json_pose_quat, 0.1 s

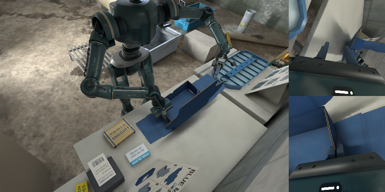R 517 -127 23, 41 24 -88, -7 -95 -30, 3. L 490 302 92, 38 -71 -59, 25 -53 81, 49. Base. Camera 803 -549 802, -49 41 -77, 60 80 4
{"right": {"position": [0.517, -0.127, 0.023], "rotation": [0.139, -0.967, 0.067, -0.205], "gripper": 0.003}, "left": {"position": [0.490, 0.302, 0.092], "rotation": [0.439, 0.867, 0.202, 0.119], "gripper": 0.049}, "base": [0.000, 0.000, 0.000]}

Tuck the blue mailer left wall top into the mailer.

{"right": {"position": [0.518, -0.126, 0.016], "rotation": [0.142, -0.965, 0.067, -0.211], "gripper": 0.000}, "left": {"position": [0.488, 0.281, 0.073], "rotation": [0.467, 0.853, 0.208, 0.109], "gripper": 0.058}}
